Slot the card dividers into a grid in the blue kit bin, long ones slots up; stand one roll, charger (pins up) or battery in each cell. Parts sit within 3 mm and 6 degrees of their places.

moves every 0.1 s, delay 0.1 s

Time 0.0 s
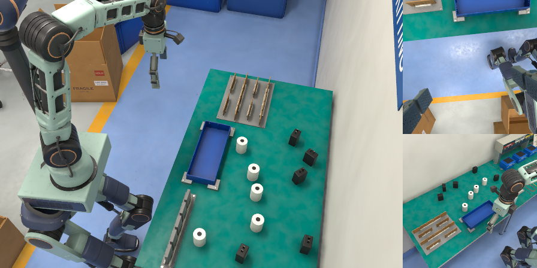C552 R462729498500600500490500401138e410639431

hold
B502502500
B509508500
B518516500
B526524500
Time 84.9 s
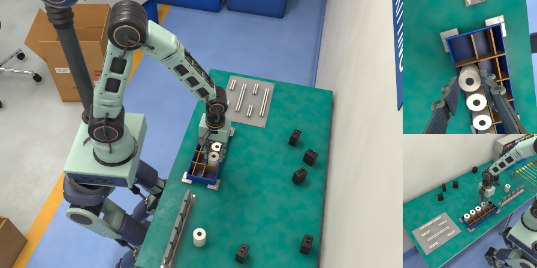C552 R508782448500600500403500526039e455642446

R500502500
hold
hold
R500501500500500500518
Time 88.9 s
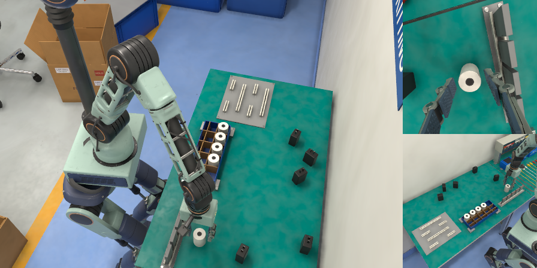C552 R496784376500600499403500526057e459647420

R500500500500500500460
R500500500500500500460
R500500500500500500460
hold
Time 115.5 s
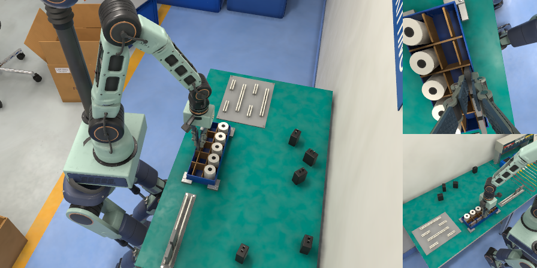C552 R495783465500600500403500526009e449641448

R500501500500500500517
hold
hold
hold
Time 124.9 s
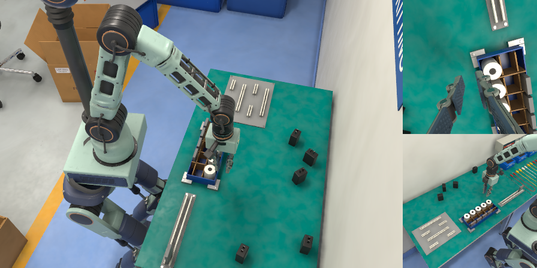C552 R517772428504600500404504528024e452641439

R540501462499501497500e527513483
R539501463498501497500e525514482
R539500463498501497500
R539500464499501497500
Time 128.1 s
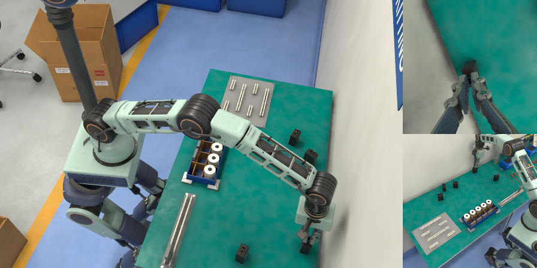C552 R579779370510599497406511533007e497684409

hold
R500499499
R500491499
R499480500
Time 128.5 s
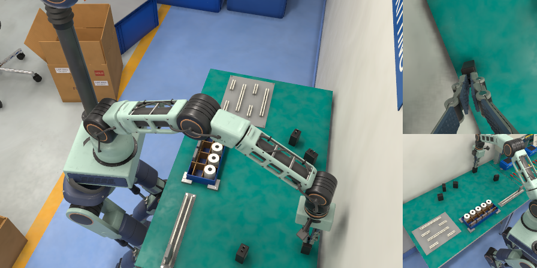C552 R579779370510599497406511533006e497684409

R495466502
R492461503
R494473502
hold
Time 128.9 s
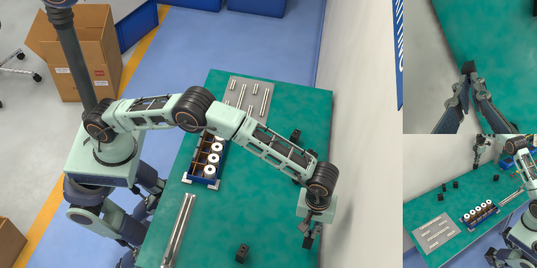C552 R577766371511599497406511533006e493678411

R500501499
hold
R499498501
R497494506
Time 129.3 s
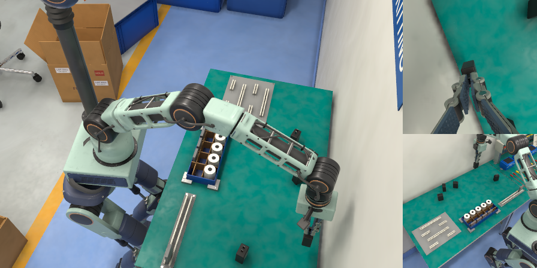C552 R577764371510599497406511533006e493677411

R493489512
R485489526500500501500
R478492539
R474496546500499501500e476467521
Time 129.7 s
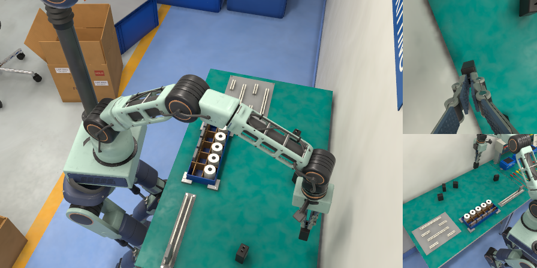C552 R573761377510599497406511533006e489671415

R472498547501499502500
R473499546501499502500
R474499546
R473499547501499501500
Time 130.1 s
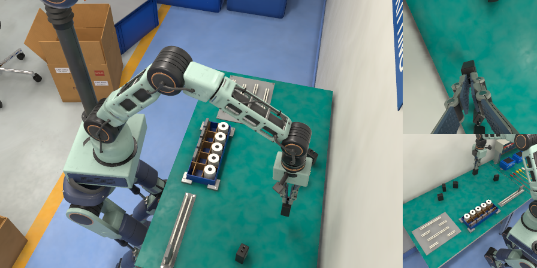C552 R562760396509600497406510532006e478657425

R472500547501499502500
R473500547501499502500
R474500547501499502500
R473499546
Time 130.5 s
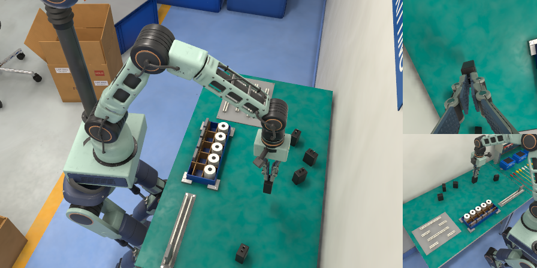C552 R550760417508600498405509531006e468649434

R473499546501499501500
R473500547501499501500
R473500547501499502500
R473500546
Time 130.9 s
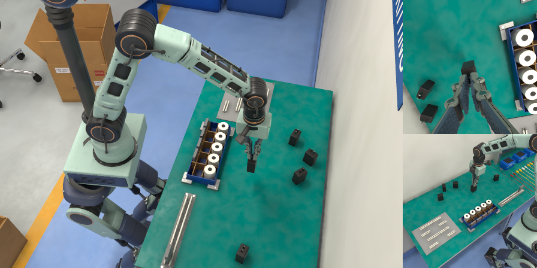C552 R538760437508600499405508530006e458644441

R473500547501499501500
R473500547501499501500
R473499547501499502500
R473499547
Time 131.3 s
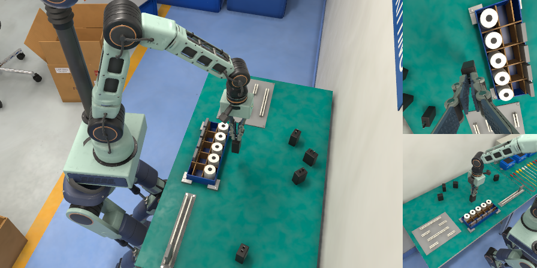C552 R526760457506600499404506529006e450641446

R473500546500499501500
R474500545501498501500
R475500543
R480500534
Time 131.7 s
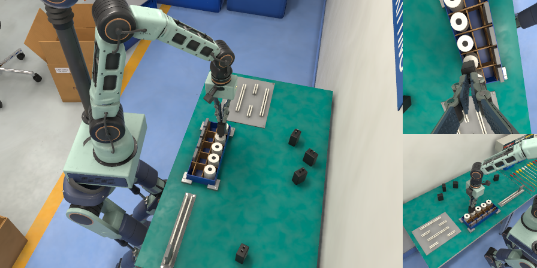C552 R514760477505600499404505527006e445640449

R487500522
R494500511
hold
hold
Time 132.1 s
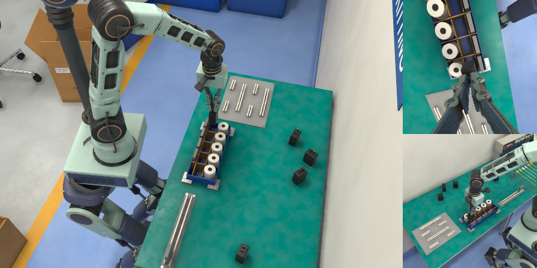C552 R508760488504600500404504526006e443640451

hold
R501508499
R501517498
R501524498
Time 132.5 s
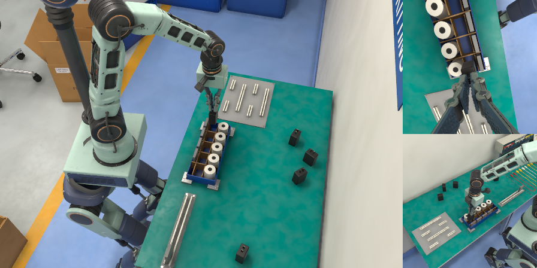C552 R508761488504600500404504527006e444640451

R501526500
R500527500
R500525500
R499520500500500500500
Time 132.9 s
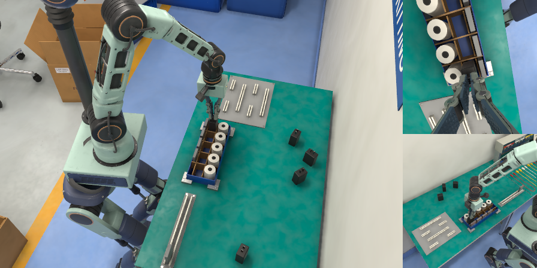C552 R509771487504600500404504527006e452642454

R499514500
R500507500
R500502500
hold
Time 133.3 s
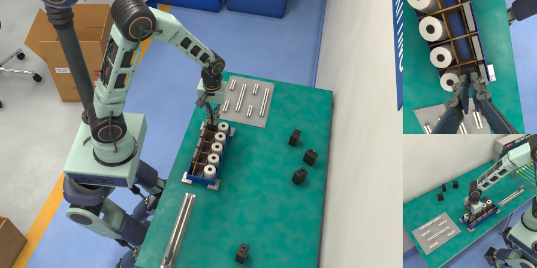C552 R508778487504600500404504526006e456644456

hold
R500502500500500500510
R500502500500500500507
hold
hold
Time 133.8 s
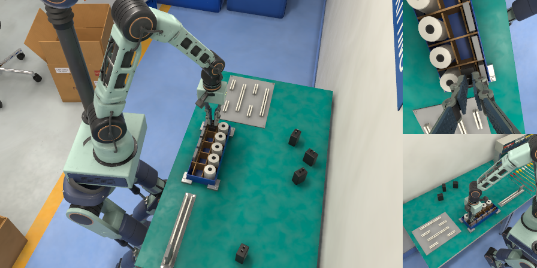C552 R508779487504600500404504527013e456644456

R500491500
R500477500
R500471500500500501500
R500477500500500503500
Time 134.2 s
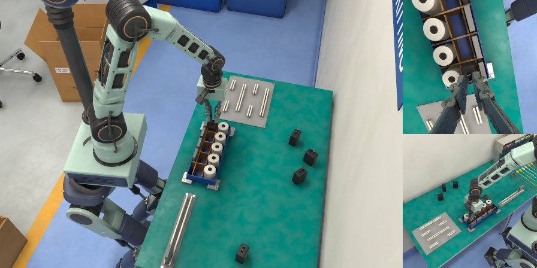C552 R508773487504600500404504527013e453643454

R500486500500499504500
R501491500
R500494500
hold
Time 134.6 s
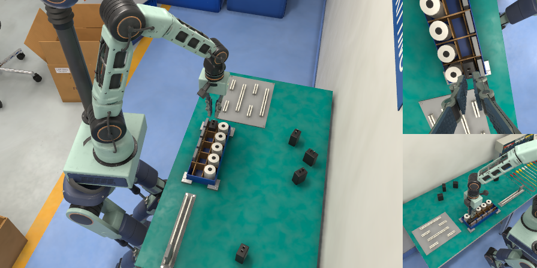C552 R508767487500600500403500526013e450642453

hold
hold
B500501500
B500505500
B501511500
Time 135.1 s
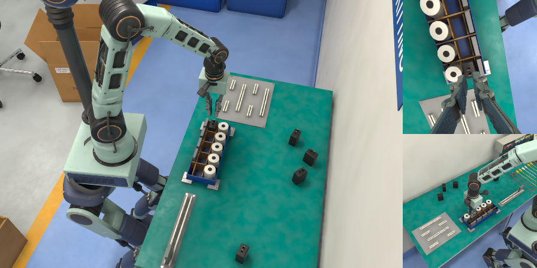C552 R508766487500600500403500526013e450641453

R500500501 B502517500
B503523500
B503527500
B503531500
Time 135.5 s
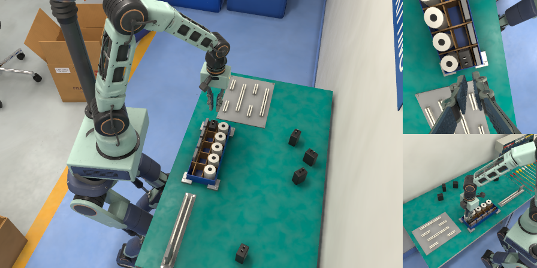C552 R510766495500600500403500526013e451641459

B503533500
B504535500
B504536500
B504535499
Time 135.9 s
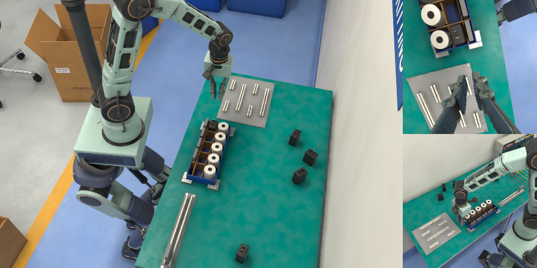C552 R513766510500600500403500526013e454641473

B504534499
B503531500
B503528500
B503524500
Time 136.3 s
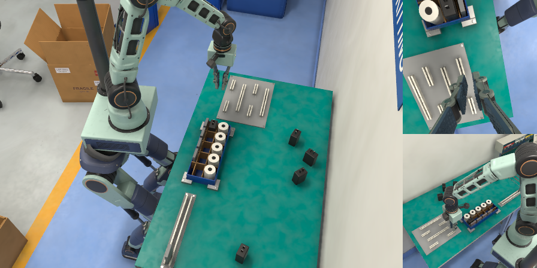C552 R516766524500600500403500526013e457641488

B502519500
B501514500
B501508500
hold
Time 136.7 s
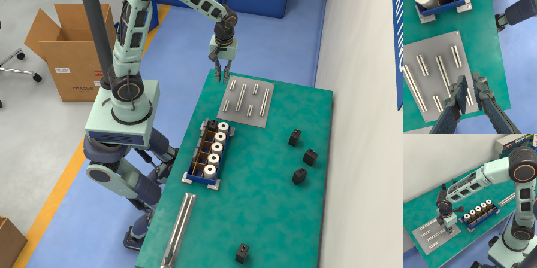C552 R518766531500600500403500526013e459641496

hold
hold
hold
R497501490500500500513
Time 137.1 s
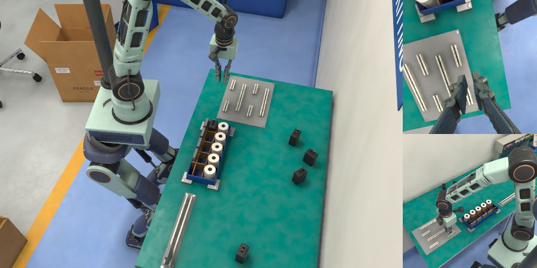C552 R518766531500600500403500526013e459641497

R494501478
R491501465
R489501456
R486502450
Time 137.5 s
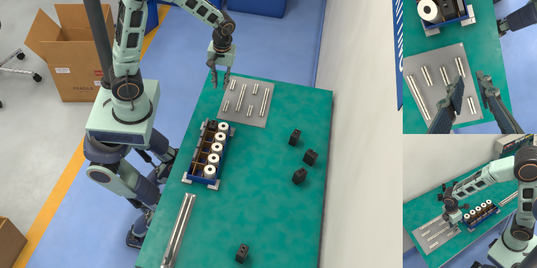C552 R516767523500600500403500526026e455640494

R485502448
R486502447
R486502446
R485503447
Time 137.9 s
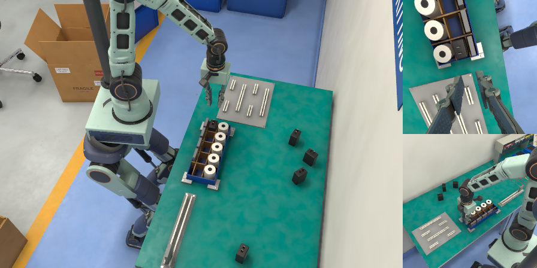C552 R510768501500600501403500526026e446638489

R485503446
R485502446
R486502447
R485503446
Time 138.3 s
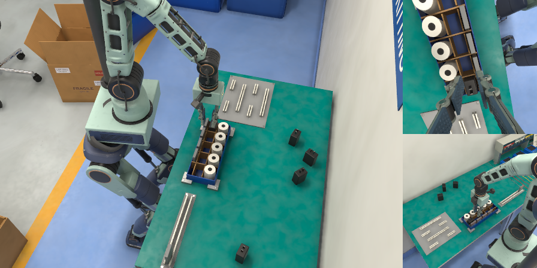C552 R503769475500600502403500526026e441638486

R485503445
R485502445
R486502446498501501500
R486503447
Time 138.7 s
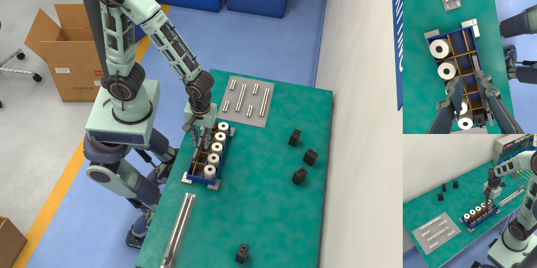C552 R496770452501600502403500526026e442638483

R486503446
R485502445
R485502446
R486503446
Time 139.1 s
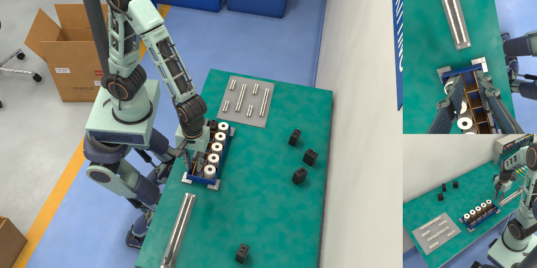C552 R490771429500600501404500527026e449639477

R486503446
R485503446
R485503447
R485503447
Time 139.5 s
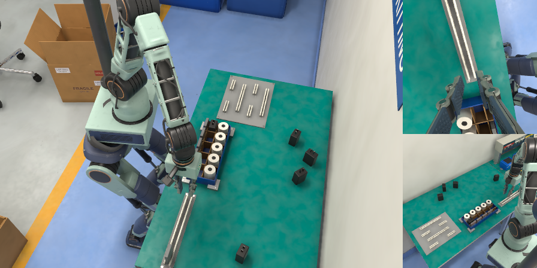C552 R484772406500600501404500527026e458643467

R485503447
R486502448
R486502448
R486503449
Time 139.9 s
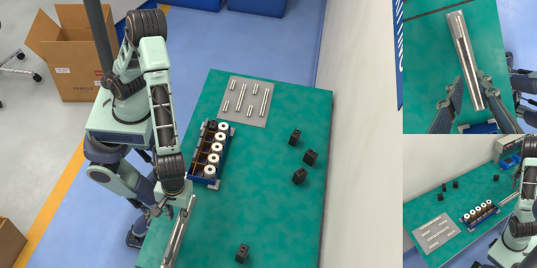C552 R478773383500600501404500527026e463649453

R486503452
R490502462
R493501473
R497501486
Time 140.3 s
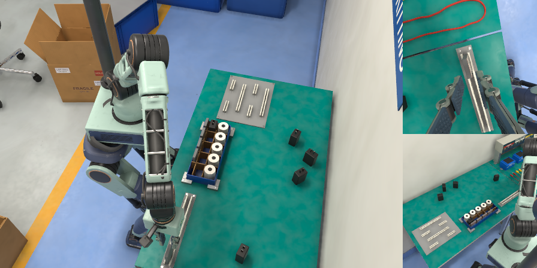C552 R473774364500600501404500527026e465658439

hold
hold
R500499501
hold
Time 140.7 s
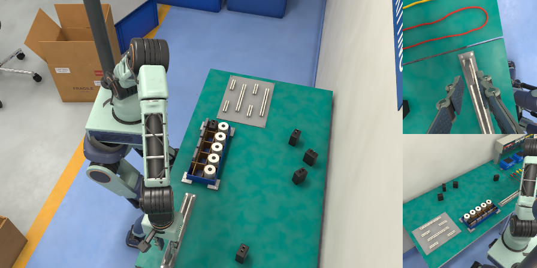C552 R472774362500600500404500527026e465659437

hold
R500510500
R500519499
R500522499
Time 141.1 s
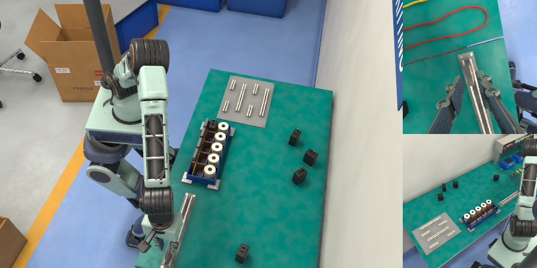C552 R472777362500600500404500527026e465660437

R500518500
R500511500
hold
hold
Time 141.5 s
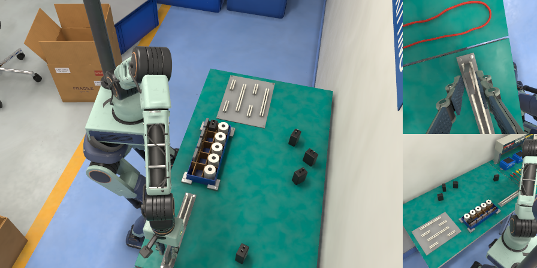C552 R472783362500600500404500527026e467663433

hold
R499500500500500500474
hold
R500500500
hold
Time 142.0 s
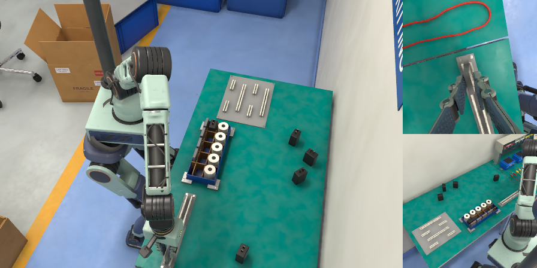C552 R472783362500600500404500527011e467663433

hold
hold
R500493500
R500482500
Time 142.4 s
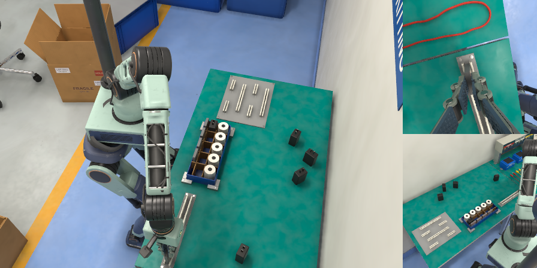C552 R472783362500600500404500527009e467663433

R501474507
R504474521
R508481535
R510489545
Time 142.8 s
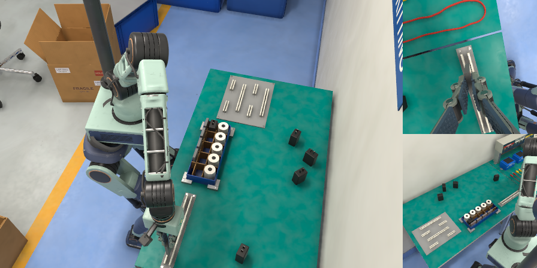C552 R473773368500600499404500527009e465657440

R511495549
R512498551
R512500552
R511500551
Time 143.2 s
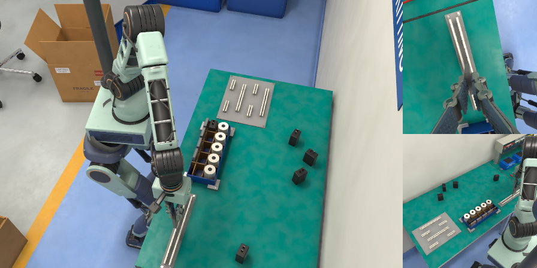C552 R478771389500600499404500527009e462648455

R511499551
R511499552
R511500552
R511500551
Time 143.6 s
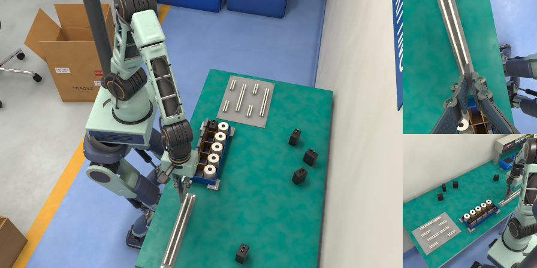C552 R482771409500600499404500527009e456642469

R511499550
R511499550
R510500543501499500500
R507500531
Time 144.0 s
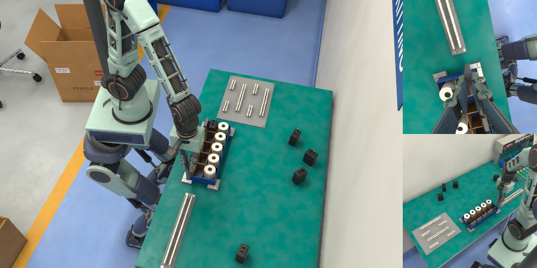C552 R487771433500600499404500527009e447639478

R504500517
R501500507
hold
hold
